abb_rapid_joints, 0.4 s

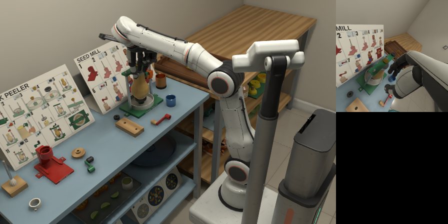R joints -8 9 73 -70 105 48, 634 -50 252, 8 0 -100, 30 -95 3, 40, tips 21 36 177, 34 97 178, 8 97 177, -14 57 93, -30 56 84. Torso joints 334. Base. Camera -325 853 985, 53 -60 -59, -77 -64 -4
MoveAbsJ [-8.3,9.4,73.4,-70.4,104.9,47.8], vmax, fine, tool0;
g_MoveTo 39.5;
Set_thumb [21.1,35.9,176.7];
Set_index [33.9,96.8,177.8];
Set_middle [8.5,96.8,177.4];
Set_ring [-13.9,57.3,93.4];
Set_little [-30.4,55.6,84.2];
Set_torso [334.4];
Set_base [0.0,0.0,0.0];

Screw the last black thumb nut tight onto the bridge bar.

MoveAbsJ [-17.4,16.0,72.0,-76.8,116.2,62.3], vmax, fine, tool0;
Set_thumb [21.3,35.9,176.7];
Set_index [33.9,96.9,177.8];
Set_ring [-13.9,57.3,93.1];
Set_little [-30.1,55.3,84.0];
Set_base [-0.1,0.0,0.0];
